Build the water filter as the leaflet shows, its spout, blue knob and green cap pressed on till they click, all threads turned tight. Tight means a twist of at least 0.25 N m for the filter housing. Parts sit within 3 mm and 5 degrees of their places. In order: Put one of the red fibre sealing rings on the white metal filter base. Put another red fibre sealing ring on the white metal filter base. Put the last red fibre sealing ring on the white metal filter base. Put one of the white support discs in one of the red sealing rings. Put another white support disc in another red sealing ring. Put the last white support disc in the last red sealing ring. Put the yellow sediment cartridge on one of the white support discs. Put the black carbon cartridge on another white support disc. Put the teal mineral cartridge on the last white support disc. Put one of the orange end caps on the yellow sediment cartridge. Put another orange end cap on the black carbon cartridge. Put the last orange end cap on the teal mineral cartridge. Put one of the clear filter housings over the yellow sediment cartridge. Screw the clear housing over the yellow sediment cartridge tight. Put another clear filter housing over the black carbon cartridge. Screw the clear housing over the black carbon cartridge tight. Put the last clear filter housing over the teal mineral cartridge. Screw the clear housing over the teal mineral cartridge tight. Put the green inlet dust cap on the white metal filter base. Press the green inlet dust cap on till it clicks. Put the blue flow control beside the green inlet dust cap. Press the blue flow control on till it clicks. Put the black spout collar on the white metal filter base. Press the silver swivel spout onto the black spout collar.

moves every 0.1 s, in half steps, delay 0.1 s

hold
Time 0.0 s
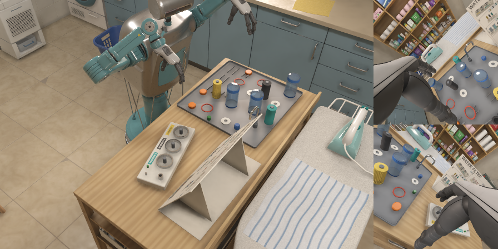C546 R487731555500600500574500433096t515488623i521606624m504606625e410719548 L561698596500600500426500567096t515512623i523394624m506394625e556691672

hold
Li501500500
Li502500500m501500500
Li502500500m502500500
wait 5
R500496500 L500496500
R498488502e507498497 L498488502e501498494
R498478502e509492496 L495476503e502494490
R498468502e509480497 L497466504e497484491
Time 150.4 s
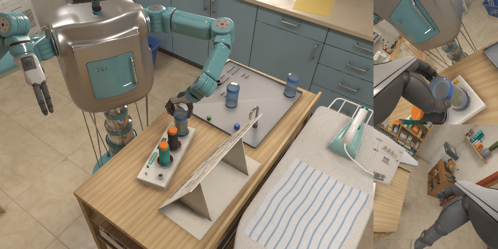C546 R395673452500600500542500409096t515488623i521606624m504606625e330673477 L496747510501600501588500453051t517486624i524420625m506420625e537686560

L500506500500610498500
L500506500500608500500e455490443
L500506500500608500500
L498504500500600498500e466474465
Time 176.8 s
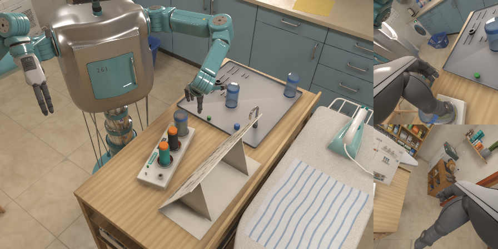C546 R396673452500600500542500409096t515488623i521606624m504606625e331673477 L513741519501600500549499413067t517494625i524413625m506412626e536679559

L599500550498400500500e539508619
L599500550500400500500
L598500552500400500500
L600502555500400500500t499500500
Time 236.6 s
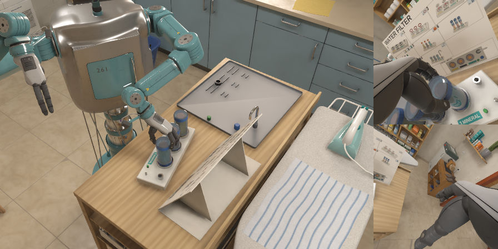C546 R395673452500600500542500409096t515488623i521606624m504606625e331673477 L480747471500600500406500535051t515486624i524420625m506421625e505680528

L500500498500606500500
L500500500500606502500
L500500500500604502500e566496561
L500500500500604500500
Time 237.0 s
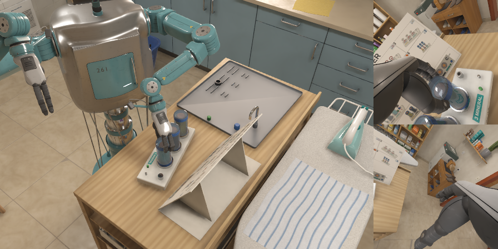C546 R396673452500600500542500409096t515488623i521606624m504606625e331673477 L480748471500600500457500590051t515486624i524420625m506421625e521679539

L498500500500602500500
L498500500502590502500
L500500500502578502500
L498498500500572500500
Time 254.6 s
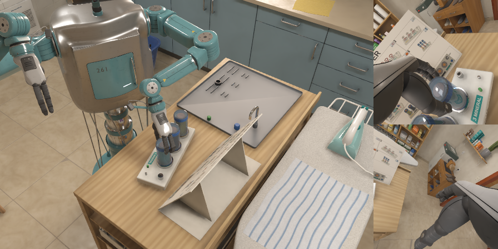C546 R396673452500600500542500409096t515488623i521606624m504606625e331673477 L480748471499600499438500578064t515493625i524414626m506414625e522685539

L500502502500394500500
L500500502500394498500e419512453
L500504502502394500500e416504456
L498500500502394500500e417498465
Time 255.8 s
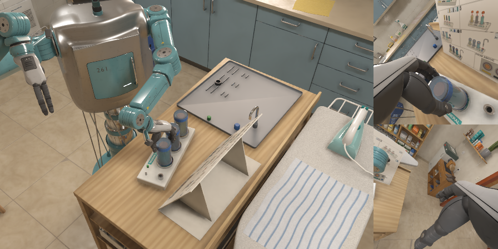C546 R396673452500600500542500409096t515488623i521606624m504606625e331673477 L480748471500600500425500434064t515493625i524414626m506414625e484690521

L502500500500502500500t500497500i499502500m500503500
L502502500500504500500t500491500i499508500m500509500
L500504500500508500500t500488500i500511500m500511500
L498504500500510500500t500498500i500501500m500501500
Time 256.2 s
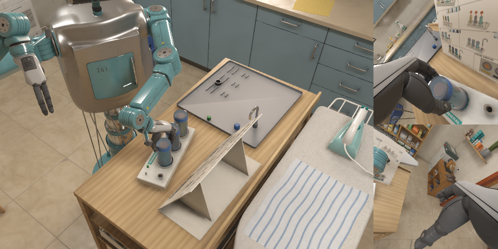C546 R396673452500600500542500409096t515488623i521606624m504606625e331673477 L480749471500600500423500436055t515489625i524419626m506419626e485690521

L500502500500522500500t500491499i500502499m500503499
L500504500500554500500t501482498i499507499m500507498
L502500498500586500500t501477496i499511499m500511497
L502500498500600500500t501479496
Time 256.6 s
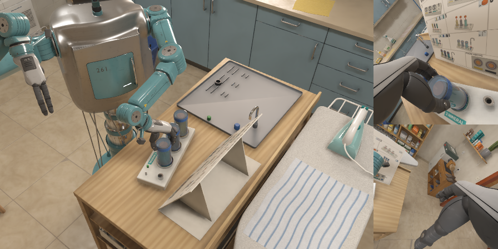C546 R395673452500600500542500409096t515488623i521606624m504606625e331673477 L480749471501600500409500460051t515486625i524419625m506420625e489688522

L502500498500602500500t501476495i499514498m500514497
L502500498500604500500
L500498498500604500500i499513498m500513497
L500498498500604502500t502475495
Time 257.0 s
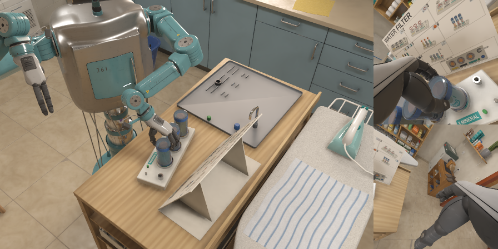C546 R395673452500600500542500409096t515488623i521606624m504606625e331673477 L480749471500600499406500533050t515486624i524421625m506421625e504683528

L500498498500604502500
L500498500500602500500e571484558
L500498500500602500500
L498498500500604500500
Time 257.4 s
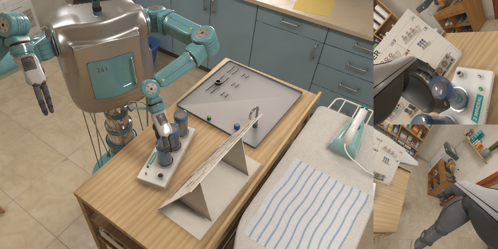C546 R396673452500600500542500409096t515488623i521606624m504606625e331673477 L480749471500600500453500588050t515486624i524420625m506421625e520680538

L498498500500602500500e544494549
L498498500500590502500
L498496500500578502500
L498496500500572500500
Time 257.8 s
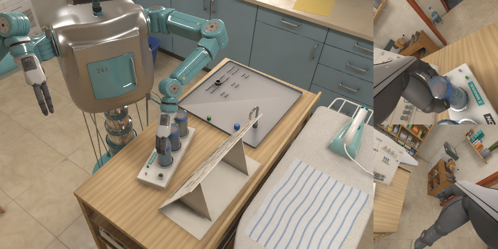C546 R396673452500600500542500409096t515488623i521606624m504606625e331673477 L480749471499600500520500598050t515486624i524420625m506421625e529679548

L498496500500570500500
L498496500500568500500e504542501
L498496500498566500500e501566496
L498496500498560500500
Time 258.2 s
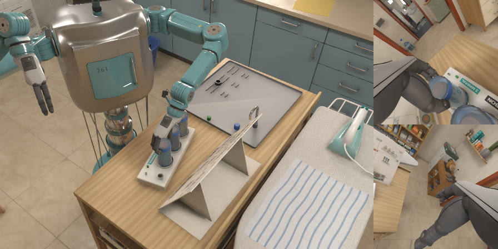C546 R396673452500600500542500409096t515488623i521606624m504606625e331673477 L480749471500600501564500577050t515486624i524420625m506421625e531683549

L498496500500554500500
L498496500500550500500
L498494500500548500500
L498494500500548500500
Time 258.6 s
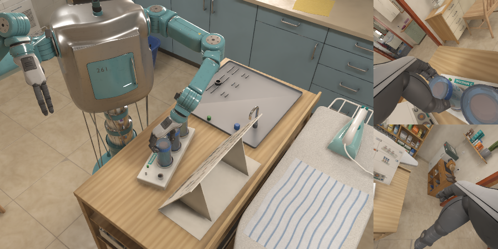C546 R396673452500600500542500409096t515488623i521606624m504606625e331673477 L480749471499600501588500547050t516486624i524420625m506421625e528693546

L498494502500548500500
L498494502498548500500
L498494502500548500500
L500494502500550500500
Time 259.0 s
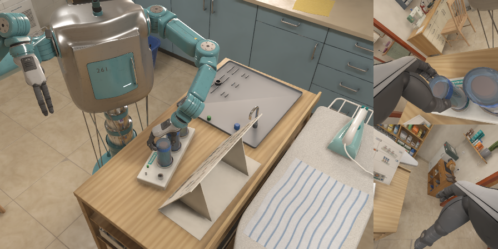C546 R396673452500600500542500409096t515488623i521606624m504606625e331673477 L480749471499600500599501515050t519486625i523420625m505422625e522696540

L500494502500546500500t496475495m501510498
L500500502500494500500t493475495
Lt490475495
hold
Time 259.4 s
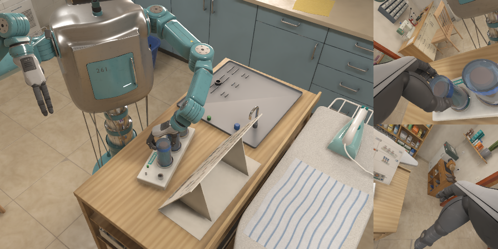C546 R395673452500600500542500409096t515488623i521606624m504606625e331673477 L480749471499600501600501504050t520486624i524420625m505422625e517697536

hold
hold
L500498502500512500500t493476495m502511497
L500498502500522500500t493474494m502512496
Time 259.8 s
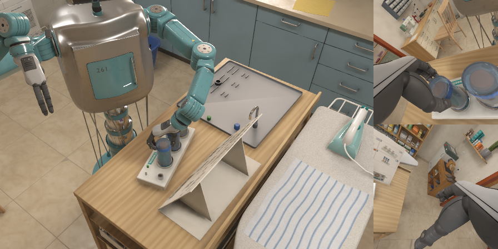C546 R396673452500600500542500409096t515488623i521606624m504606625e331673477 L480749471499600501600501505050t518486625i524420625m505422625e518697537

L500498502500526500500t493473494
L499498504500526498500t492473494i499513499m502512497
L499498504500518498500t490473493i500513498
L499498504500510500500t488473493i500514498
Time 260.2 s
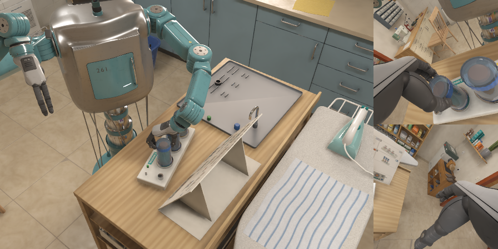C546 R395673452500600500542500409096t515488623i521606624m504606625e331673477 L480749471499600501600501491049t521486625i523420625m505422625e514697534

hold
hold
L499498504500504500500t493481497i500510499m502509498
L500496502500502500500t496493500i500503500m501503500
Lt500501500i500499500m500499500
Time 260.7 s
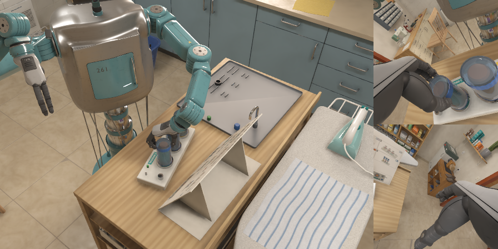C546 R396673452500600500542500409096t515488623i521606624m504606625e331673477 L480749471499600500600501490049t521486624i524420625m505422625e514697534

L500494502i500499500m500499500
L500484502t500501500i500498500m500498500
L504468503t500501500i500498500m500498500
L513450517500506498500t499505500i500494500m500494500e519468509
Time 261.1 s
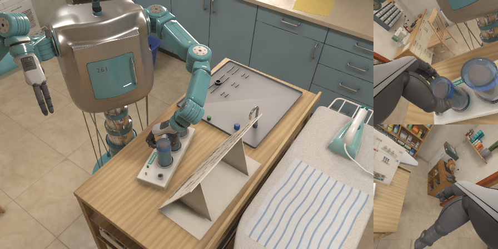C546 R396673452500600500542500409096t515488623i521606624m504606625e331673477 L480748471499600500599501490054t521488625i524419625m504420626e514697534

L526440535500512498500t496505500i500495500m501493500e534464524
L542456558500516500500t495504500i500497500m502495500e553476544
L557478579500518502500m502499500
L563496589502520500500t497500500
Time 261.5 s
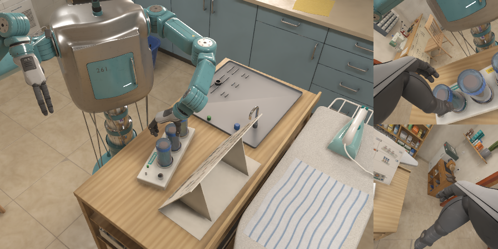C546 R395673452500600500542500409096t515488623i521606624m504606625e331673477 L485737478500600500598500482064t518493625i524413626m505413626e521691539

L565500589502520500500
L563502589502520500500e552500570
L563502589500520500500e548496574
L563502589500520500500
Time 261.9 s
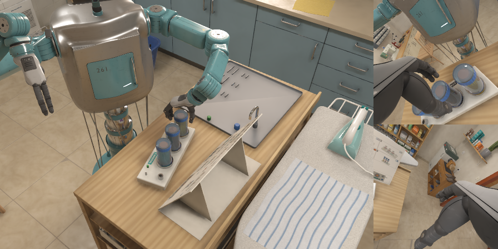C546 R395673452500600500542500409096t515488623i521606624m504606625e331673477 L498737496499600500595501469064t515493625i524413626m507414626e534691554

L565506591502520498500
L563514589502520498500
L562522586500520500500
L558534582500520500500
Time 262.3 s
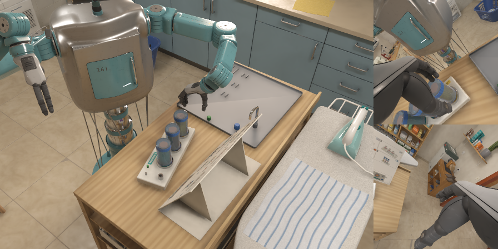C546 R396673452500600500542500409096t515488623i521606624m504606625e331673477 L512738515500600500589500455064t515493625i524413626m507414626e542692570

L555548577502520500500e515506564
L549566568502522498500
L541580556500520498500
L529592542500520498500
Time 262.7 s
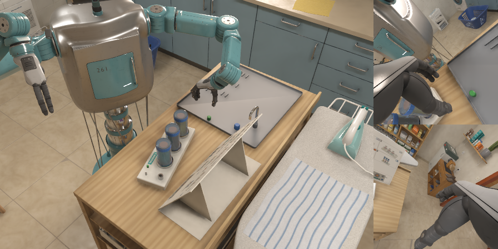C546 R395673452500600500542500409096t515488623i521606624m504606625e331673477 L523748531500600500582500442064t515493625i524413626m507414626e545694583

L519596528500520500500
L510586514500516500500
L505566505500510498500
L502536500
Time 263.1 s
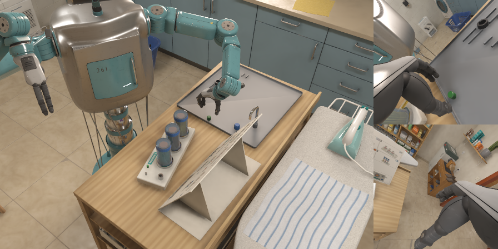C546 R396673452500600500542500409096t515488623i521606624m504606625e331673477 L528767538500600500573500432064t515493625i524413626m507414626e545700585

L500512500
L498502500500500500500
hold
hold
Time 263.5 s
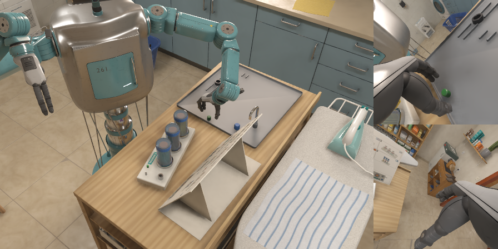C546 R396673452500600500542500409096t515488623i521606624m504606625e331673477 L528772538501600500572500430064t515493625i524413626m507414626e544702584

L500500498500498500500t500496500i500505500m500506500
L500502498500498502500t500490500i500511500m500512500
L500504498t500489500i500512500m500512500
L500506498t500490500i500512500m500512500
L500508498t500490500i500505500m500506500
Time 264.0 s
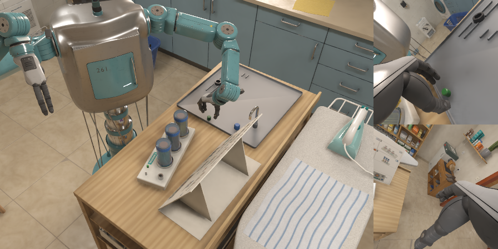C546 R396673452500600500542500409096t515488623i521606624m504606625e331673477 L528772538500600500572500431047t515485625i524423626m507424626e544702584

L500510500t500497500i500505500m500504500
L500510500t500496500
L500512500t500497499i500503499m500503499
L500512500t500488498i499506499m500506498
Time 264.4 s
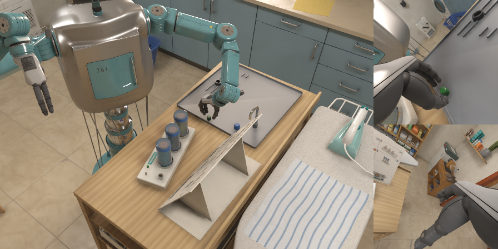C546 R396673452500600500542500409096t515488623i521606624m504606625e331673477 L528774538500600500572500431033t515478625i524430626m506431626e544703583

L500514502t500498500i500501500m500500499e499500494
L500514500i500499500m500498500
L500514500
hold
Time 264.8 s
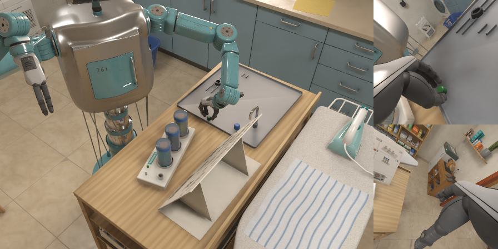C546 R396673452500600500542500409096t515488623i521606624m504606625e331673477 L528777538500600500572500431025t515473624i523433625m507432625e543704582

Lt500501500
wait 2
Lt500494500i500503501m500504501
hold
Li500504500m500505500
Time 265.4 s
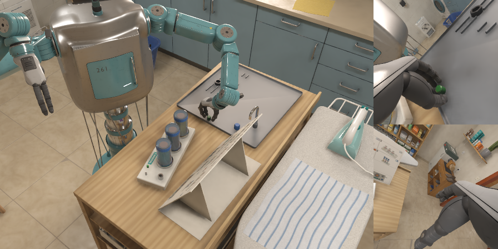C546 R395673452500600500542500409096t515488623i521606624m504606625e331673477 L528778538500600500572500431027t515474625i523432625m507432625e543704582

Lt500495500i500506500m500506500
Lt500495500i500506500m500506500
Lt500495500i500506500m500506500
Lt499500500i500507500m500501500
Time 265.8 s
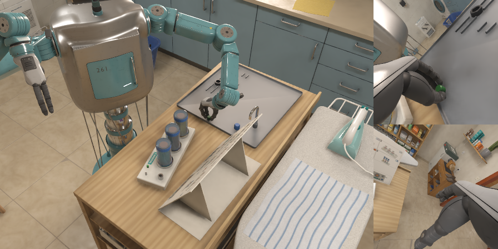C546 R395673452500600500542500409096t515488623i521606624m504606625e331673477 L528778538500600500572500431014t515467625i524438626m507439626e543704582

Lt500496499i500502499m500502499
Lt501491497i499503498m500504498
Lt501488496m500505498
L500494500500498500500t501491497m500504498
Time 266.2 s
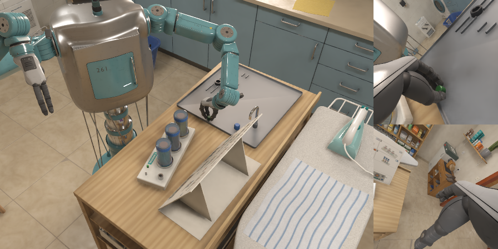C546 R396673452500600500542500409096t515488623i521606624m504606625e331673477 L528778538500600500572500431012t515467625i524441626m507440626e543704582

L500482500500494500500
L496466499500488500500i500504499
L488456498502478500500
L477450494502468500500
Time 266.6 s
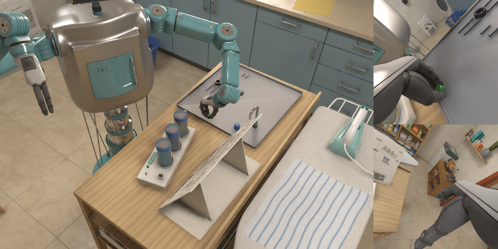C546 R396673452500600500542500409096t515488623i521606624m504606625e331673477 L528774538500600500575500434011t515466624i524440625m507440625e544703584

L465452492500462500500i499504499
L453458489500462500500t501491498m499505498
L445466488500462500500
L442474485500462500500t501490497i499505499
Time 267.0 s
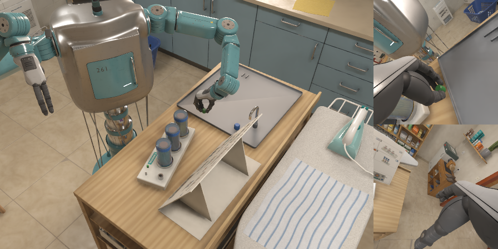C546 R396673452500600500542500409096t515488623i521606624m504606625e331673477 L521765536500600500589500455011t515466624i524440625m507440625e545699589

L440480483500460502500m500506498
L440484483500460502500t501490497i499506498e502490511
L438488481500462502500
L439490479500462502500
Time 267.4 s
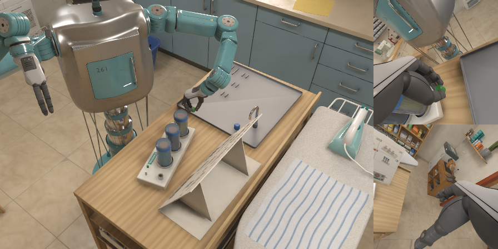C546 R396673452500600500542500409096t515488623i521606624m504606625e331673477 L508760533500600500598500482010t516466624i524440626m506440626e545698592

L439492477500462502500
L440494475500462500500
L440498473500462500500
L443498469500460500500
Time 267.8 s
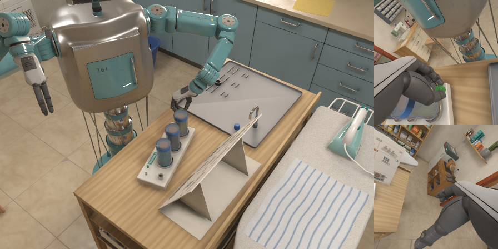C546 R396673452500600500542500409096t515488623i521606624m504606625e331673477 L495758528500600500600500509010t516466624i524441625m507441626e545698591

L445498466500460502500
L448498462500462502500e497500469
L451498459500462500500
L454498453500460500500
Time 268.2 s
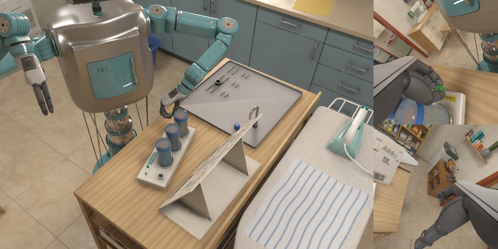C546 R396673452500600500542500409096t515488623i521606624m504606625e331673477 L483758521500600500593500537010t516466624i524441625m507441626e545699586

L458498450500460502500
L463498447500460502500
L465498445500462500500
L470498442500462500500
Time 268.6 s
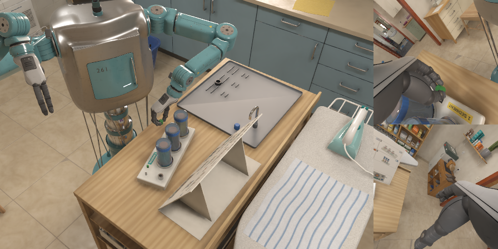C546 R396673452500600500542500409096t515488623i521606624m504606625e331673477 L475758510499600501579500561010t516466624i524441625m507441626e543700576

L474498440500460500500
L479498439498460500500
L481498438498460500500
L483498436500460500500
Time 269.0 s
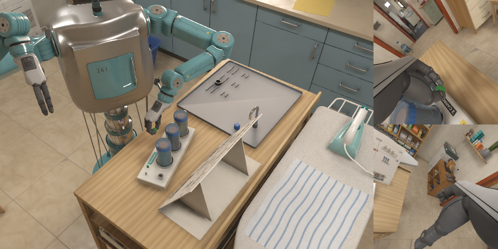C546 R396673452500600500542500409096t515488623i521606624m504606625e331673477 L469757498500600500559500581010t516466624i524441625m507441626e538703564

L485500436500462500500
L487502437500462500500
L489504437498462500500e462508450
L491506435498460500500
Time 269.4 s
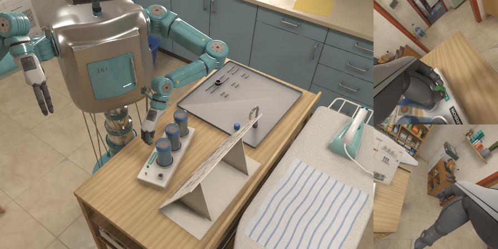C546 R396673452500600500542500409096t515488623i521606624m504606625e331673477 L466757484500600501534499594010t516466624i524441625m507441626e531706553

L491512435498460500500
L493522440500462500500
L494532446500462500500
L495538460498466500500
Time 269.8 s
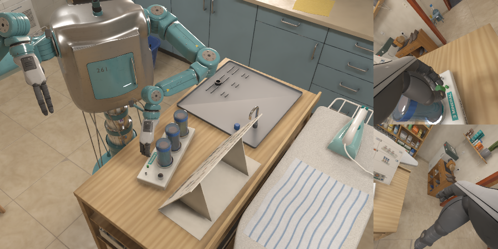C546 R395673452500600500542500409096t515488623i521606624m504606625e331673477 L464760471499600501506500600010t516466624i524441625m507441626e521709543

L498540477498474500500
L499532492500484500500
L500516498
hold
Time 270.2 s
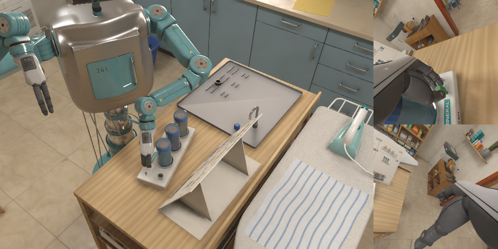C546 R395673452500600500542500409096t515488623i521606624m504606625e331673477 L463767465499600500486500599010t516466624i524441625m507441626e514714539

hold
hold
L502500502501500496500
L502502502501500492500
hold
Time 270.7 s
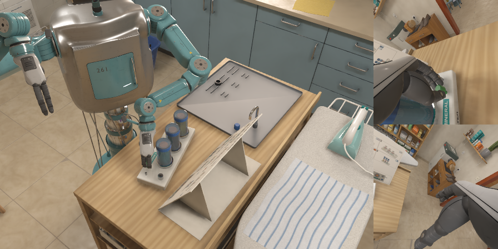C546 R396673452500600500542500409096t515488623i521606624m504606625e331673477 L463768465500600500486500599010t516466624i524441625m507441626e514714539

L500504500
L500506500
L500508500
L500508500
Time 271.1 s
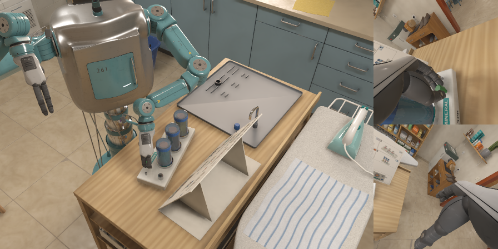C546 R396673452500600500542500409096t515488623i521606624m504606625e331673477 L463769465503600501486500599010t516466624i524441625m507441626e513714539

L500510500
L500510500
L500508500
L500506500
